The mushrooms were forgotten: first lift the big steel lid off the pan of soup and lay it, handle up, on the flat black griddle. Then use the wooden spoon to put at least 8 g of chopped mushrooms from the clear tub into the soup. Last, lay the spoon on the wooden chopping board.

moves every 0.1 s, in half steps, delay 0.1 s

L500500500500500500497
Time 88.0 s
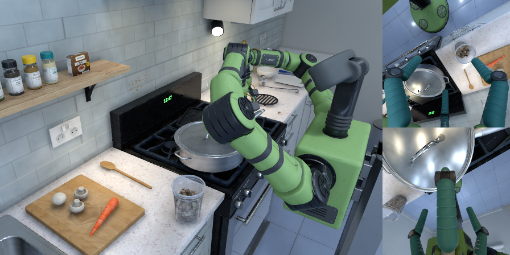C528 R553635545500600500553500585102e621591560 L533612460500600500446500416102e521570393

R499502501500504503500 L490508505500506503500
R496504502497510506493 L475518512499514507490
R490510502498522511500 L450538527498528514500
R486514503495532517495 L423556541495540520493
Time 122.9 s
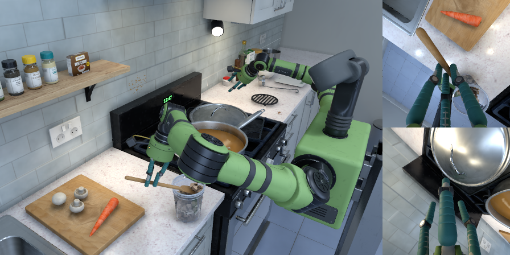C528 R558637624457572555544569443060e646608565 L471652443473595486453500588019e508590385

L468524484521500460500
L474520487521500460500
L478514488521500460500
L484508491523500461500
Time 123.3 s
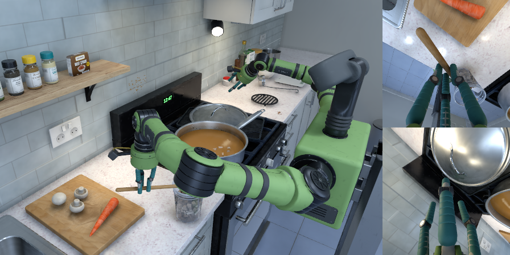C528 R558637624457572555544569443060e646608565 L466656440496600497453500588019e506596382

L486504492523500461500e488522513
L490502496520500464500
L494502497516500468500
L497502500511500480500
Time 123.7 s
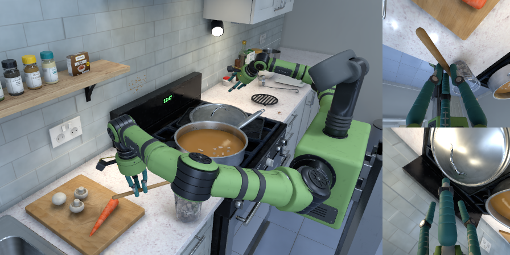C528 R558637624457572555544569443060e646608565 L464656439519598510453500588019e503601384

L500502500505500489500
hold
hold
hold
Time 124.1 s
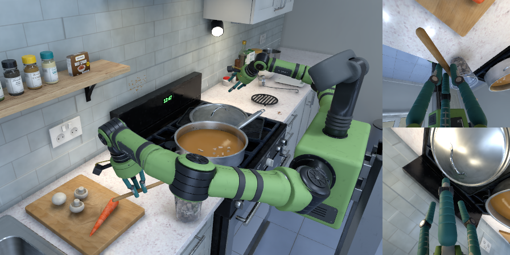C528 R558637624457572555544569443060e646608565 L464657439524596513453500588019e503602385

hold
L503500508
L508500518503498500500
L512500534504494501500
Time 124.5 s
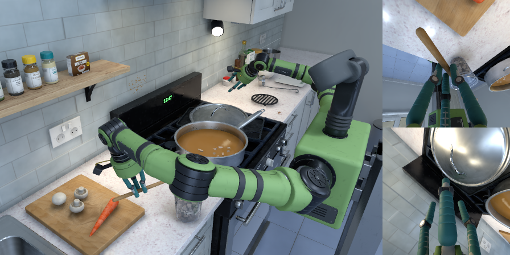C528 R558637624457572555544569443060e646608565 L464657439524596513453500588019e503602385

L517500543506492503500
L520500557507490504500
L526500569509488503500
L528500578509486503500e499492518
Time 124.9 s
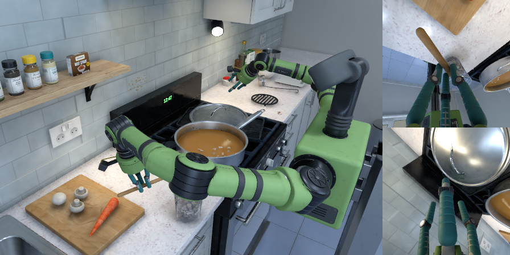C528 R558637624457572555544569443060e646608565 L467657446522596517449497586019e503602386

L529500583507486501500e498488528
L532502582504486501500
L532502582501484501500
L532504582501484501500
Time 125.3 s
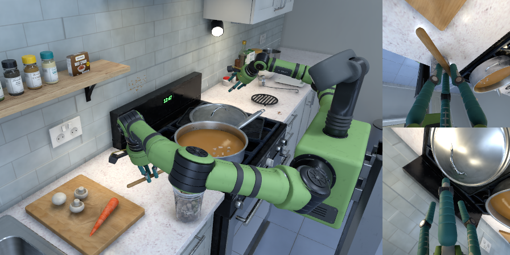C528 R558637624457572555544569443060e646608565 L472657459519596521443493582019e502601390

L531502584500484500500
L534502584500486500500e500488555
L534502584500486500500e502488559
L535504585500486500500e505488559
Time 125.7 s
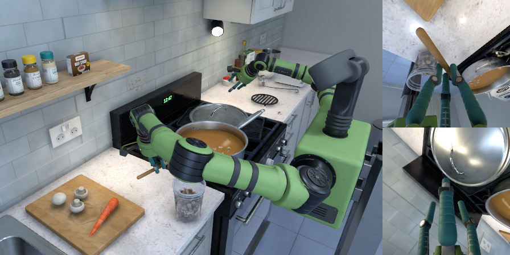C528 R558637624457572555544569443060e646608565 L477658473517596523436494576019e502600398

L535502585501486499500e505492562
L534502587501486499500
L534502587503486500500
L534504587501486501500
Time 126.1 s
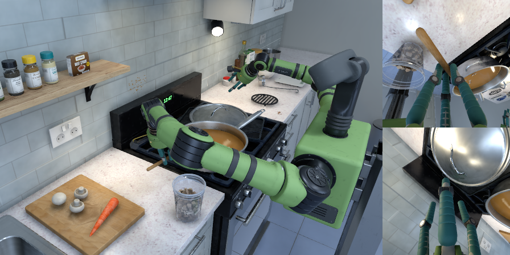C528 R558637624457572555544569443060e646608565 L483658487516596524430494571019e503598408

L535504585501486501500
L535502585500486500500e519496573
L534502581500486500500
L531502573500488500500
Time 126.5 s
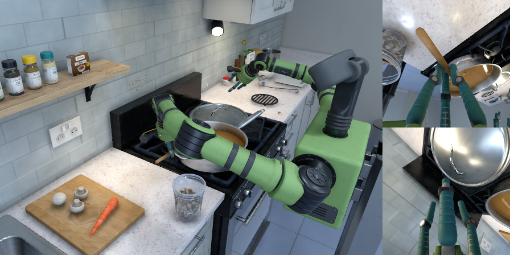C528 R558637624457572555544569443060e646608565 L488659501513596525425493565019e504598419

L526502560501490501500
L520502546503492500500
L512500534501494501500
L501496523503500511500
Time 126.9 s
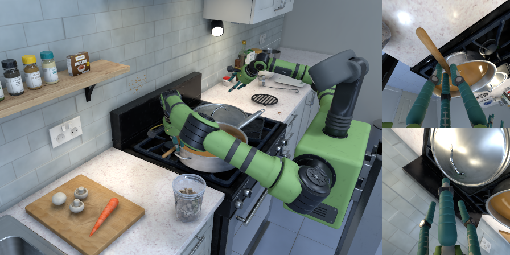C528 R558637624457572555544569443060e646608565 L492659511512596526421493561019e508598429

L489492517506508525500
L481484515508514544500e514458491
L478478518512518555500e519446488
L479474519510520562500e527438492
